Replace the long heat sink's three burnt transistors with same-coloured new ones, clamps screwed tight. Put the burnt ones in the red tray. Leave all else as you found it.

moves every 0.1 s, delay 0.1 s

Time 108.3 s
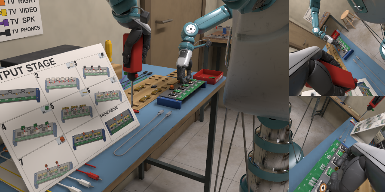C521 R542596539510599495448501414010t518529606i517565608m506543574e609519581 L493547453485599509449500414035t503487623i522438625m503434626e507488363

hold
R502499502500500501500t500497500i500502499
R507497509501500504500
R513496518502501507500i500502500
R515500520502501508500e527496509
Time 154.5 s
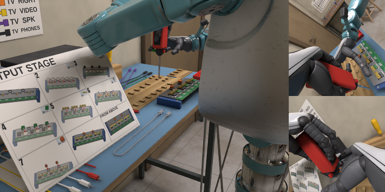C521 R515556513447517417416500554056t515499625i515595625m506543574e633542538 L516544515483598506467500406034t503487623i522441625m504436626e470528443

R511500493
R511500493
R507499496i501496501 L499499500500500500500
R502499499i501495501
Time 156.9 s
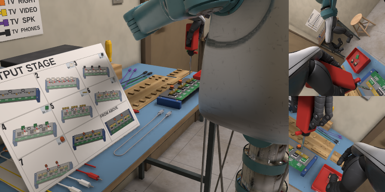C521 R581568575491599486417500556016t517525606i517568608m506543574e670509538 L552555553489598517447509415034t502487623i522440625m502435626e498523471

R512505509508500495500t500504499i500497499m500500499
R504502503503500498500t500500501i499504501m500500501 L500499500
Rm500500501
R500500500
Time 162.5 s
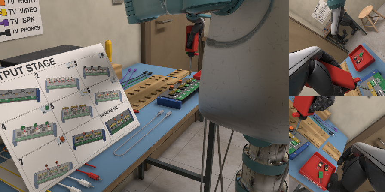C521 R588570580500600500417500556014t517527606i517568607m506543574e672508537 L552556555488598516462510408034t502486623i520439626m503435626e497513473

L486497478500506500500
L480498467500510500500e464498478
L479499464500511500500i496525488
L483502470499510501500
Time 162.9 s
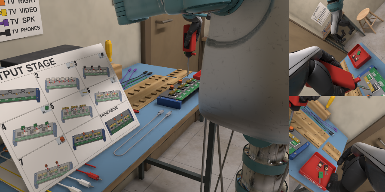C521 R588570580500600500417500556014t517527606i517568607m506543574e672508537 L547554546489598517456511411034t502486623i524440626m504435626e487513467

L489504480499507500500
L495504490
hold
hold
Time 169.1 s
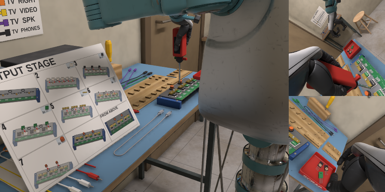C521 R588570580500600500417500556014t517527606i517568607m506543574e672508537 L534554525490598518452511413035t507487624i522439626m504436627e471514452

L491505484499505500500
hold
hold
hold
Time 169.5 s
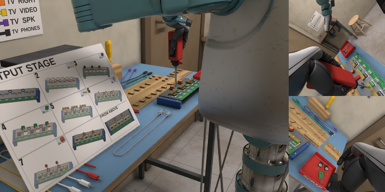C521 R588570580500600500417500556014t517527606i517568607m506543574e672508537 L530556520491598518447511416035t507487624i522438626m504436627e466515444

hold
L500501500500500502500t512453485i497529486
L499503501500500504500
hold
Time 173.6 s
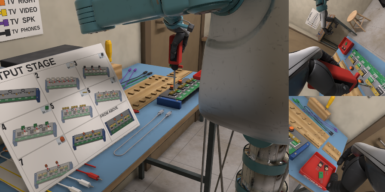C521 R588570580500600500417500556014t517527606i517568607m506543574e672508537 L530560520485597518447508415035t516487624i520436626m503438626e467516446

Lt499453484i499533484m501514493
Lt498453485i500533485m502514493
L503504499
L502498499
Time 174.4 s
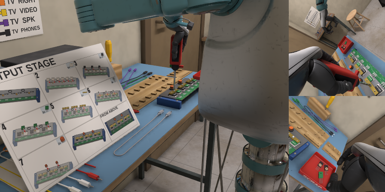C521 R588570580500600500417500556014t517527606i517568607m506543574e672508537 L529559520485598516448506415034t525486624i521434627m503440626e467515446

hold
hold
hold
L503490501
L503494501
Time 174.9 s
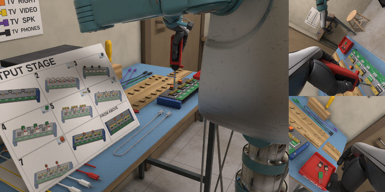C521 R588570580500600500417500556014t517527606i517568607m506543574e672508536 L529559520485598516448506415034t525486624i521434627m503440626e467515446

L503498501
L503502501
L502506500
L502509500
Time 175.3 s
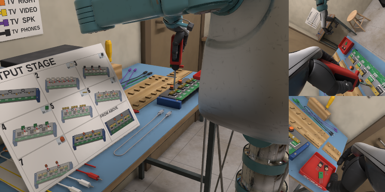C521 R588570580500600500417500556014t517527606i517568607m506543574e672508537 L530559520485597517447507415034t525486624i521434627m503440626e467516445

hold
L501509500
hold
hold
L500504500
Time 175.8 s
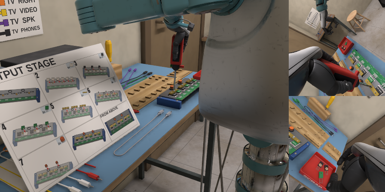C521 R588570580500600500417500556014t517527606i517568607m506543574e672508537 L530559520485597517447507415034t525486624i521434627m503440626e467516446

L500500500
L500497500501499499500
L500495501502496499500
L500494501502494499500e500498501
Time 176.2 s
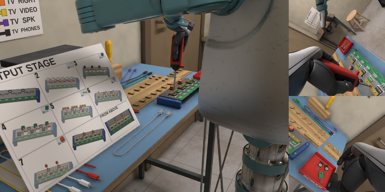C521 R588570580500600500417500556014t517527606i517568607m506543574e672508537 L530559520485598516448506415034t525486624i521434627m503440626e468516446

L501493501502494499500
L501493501502494499500
L500499500500493499500t500455484m502517491
L499499500500493500500
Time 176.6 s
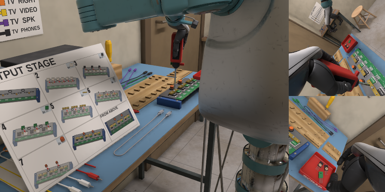C521 R588570580500600500417500556014t517527606i517568607m506543574e672508537 L530557521484597517456508410034t521486624i521434627m503438627e468515447

L500498500500493500500
L500498500500493500500
L500498500500494500500
L500496501500495500500t501454484
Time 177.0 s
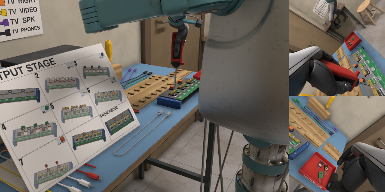C521 R588570580500600500417500556014t517527606i517568607m506543574e672508537 L530557521483597515466508406035t522486624i522434627m505438626e469516449

L500495501500495500500
L500493500500496501500
L500492499500497501500
L499487499t501454484
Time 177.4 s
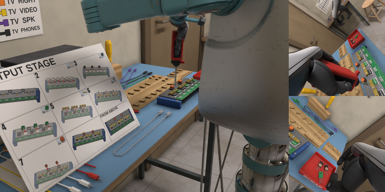C521 R588570580500600500417500556014t517527606i517568607m506543574e672508537 L530555521482597514472508404034t523486624i522434627m505438626e470516450

L499482497
L495480488
L491482479
L490486479
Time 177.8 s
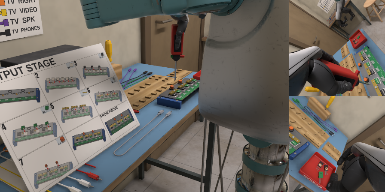C521 R588570580500600500417500556014t517527606i517568607m506543574e672508537 L529549519481597514474508404034t524486624i522434627m505438626e469513450

L492492483t501454484
L496496491e494495492
Le498496498
hold
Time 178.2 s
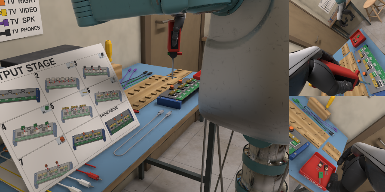C521 R588570580500600500417500556014t517527606i517568607m506543574e672508537 L525545512481597514474509404034t524486624i522434627m505439626e465510444

hold
hold
hold
hold
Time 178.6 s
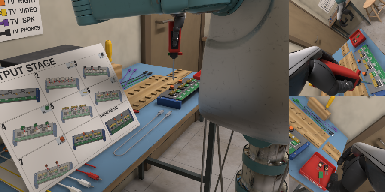C521 R588570580500600500417500556014t517527606i517568607m506543574e672508537 L525545512481597514474508404033t527486624i521436627m505439626e465510444

hold
B502497498
B507489491
B515477482
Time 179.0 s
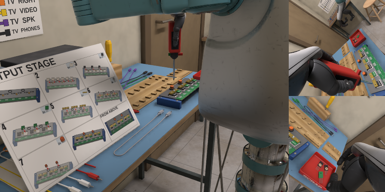C521 R588570580500600500417500556014t517527606i517568607m506543574e673508537 L525545512481597514473508404033t528486624i521436627m505439626e465510445

L502500503 B522466473
L502500503499500500500 B527458466
B531453461
B532450459
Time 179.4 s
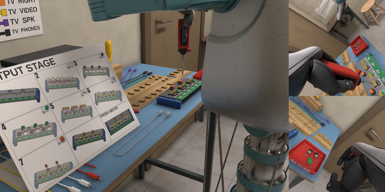C521 R606570595500600500422500562014t517527606i517568607m506543574e687508545 L538545532483597515466508406033t528486624i521436627m505439626e473510470

B531450459
B529454462
Lt495454484m500515492 B525461467
B520470475
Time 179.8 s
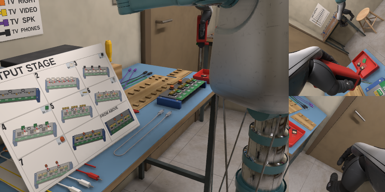C521 R637570615500600500430500572014t517527606i517568607m506543574e711508555 L562545561484597517455508411033t528486624i521436627m505439626e489510507

B513481484
B505492493
hold
hold
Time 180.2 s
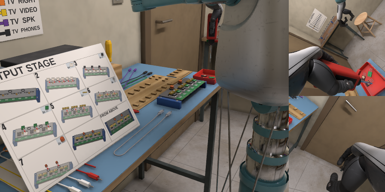C521 R651570623500600500434500575014t517527606i517568607m506543574e721508559 L573545573485597517450508414033t528486624i521436627m505439625e498510523

L500499500
hold
Lt494454484i498531485m500515493
hold
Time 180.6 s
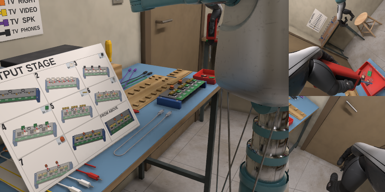C521 R650570622500600500434500575014t517527606i517568607m506543574e721508559 L572545572485597518450508414033t528486624i521436627m505439625e497510523

hold
hold
L487499499
L472499498
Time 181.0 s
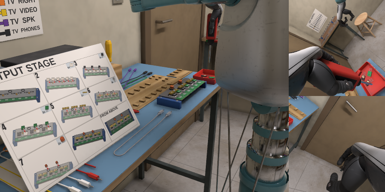C521 R650570622500600500434500575014t517527606i517568607m506543574e721508559 L573545572485597518450508414034t526486624i523436627m505439626e497510523

L458499497
L450500497
L446500498
L445500498
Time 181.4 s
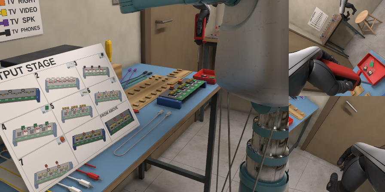C521 R650570622500600500434500575014t517527606i517568607m506543574e721508559 L557545572485597518450508414034t526486624i523436627m505439626e486510510

L445500497e479492453
L445499497500501500500e484490456
L445499497e488490459
L446499498
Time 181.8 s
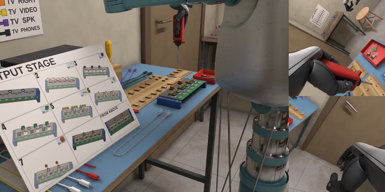C521 R650570622500600500434500575014t517527606i517568607m506543574e721508559 L533545571486597518449508414034t526486624i523436627m505439626e477507490

L446499498
L446500497
L445500497
L445500497
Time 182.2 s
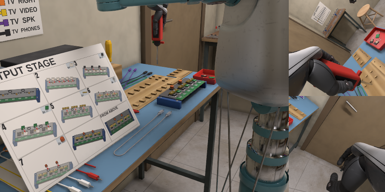C521 R650570622500600500434500575014t517527606i517568607m506543574e721508559 L510546570486597518449508414034t526486624i523436627m505439626e474505476

L445499497
L446499498500501501500
L446500499
L445499501
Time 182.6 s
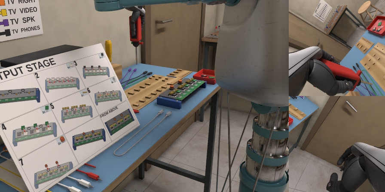C521 R650570622500600500434500575014t517527606i517568607m506543574e721508559 L487546569486597518449508415034t526486624i523436627m505439626e474504470

L446499504499500501500
L446499507498500501500e501499524
L447499509498500501500
L449500510498500502500
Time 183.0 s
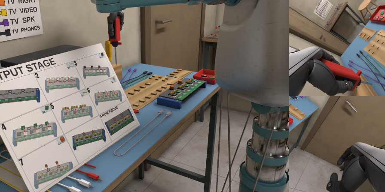C521 R650570622500600500434500575014t517527606i517568607m506543574e721508559 L463546571486598517448507415034t526486624i523436627m505439626e474505476

L463506508
L477511505499500501500
L490508502
L497503500
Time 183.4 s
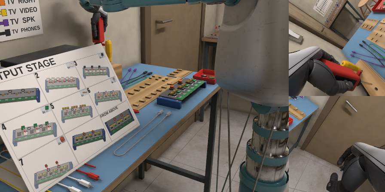C521 R650570622500600500434500575014t517527606i517568607m506543574e721508559 L447549574485598515448506415034t526486624i523436627m505439626e477506489

hold
hold
hold
L499502498500502500500
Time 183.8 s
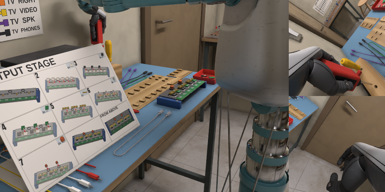C521 R650570622500600500434500575014t517527606i517568607m506543574e721508559 L446550574485598515448505415034t526486624i523436627m505439626e477506489

L498505496500503500500
L498508496500503500500
L499509497500502500500
L500510498
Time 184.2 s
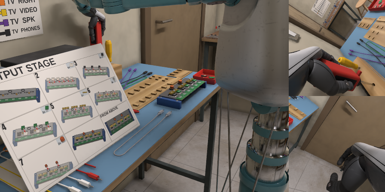C521 R650570622500600500434500575014t517527606i517568607m506543574e721508559 L445552573485598516445505417034t526486624i523436627m505439626e477507490

L501512499
L500517500
L500522500
L500524500
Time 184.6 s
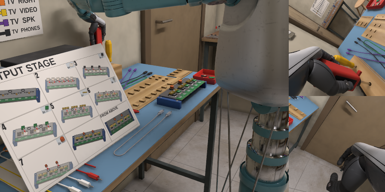C521 R650570622500600500434500575014t517527606i517568607m506543574e721508559 L445559573486598516444505417034t526486624i523436627m505439626e478510490

L500522500
L500517500
L501512500t497464491i497524490m500511495
L500506500t499487499i499508498m500504499
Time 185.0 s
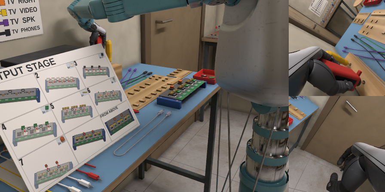C521 R650570622500600500434500575014t517527606i517568607m506543574e721508559 L445568573486598516444505417034t526486624i523436627m505439626e479514492

L500501500t500501500i501499500m500499500
Lt500501500i501498500
Lt500501500i501498500m500498500
Lt500501500i500498500m500498500
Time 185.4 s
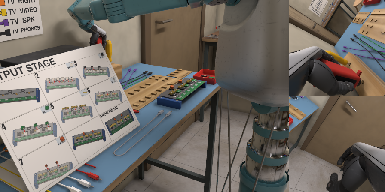C521 R650570622500600500434500575014t517527606i517568607m506543574e721508559 L445569573486598516444505417039t527489624i523433627m505437626e479514492

Lt498503499i500494499m500493499
Lt493505499i499487498m500485499
Lt489509500i499484499m500482500
Lt488511500i499486500m500484500
Lt490509500
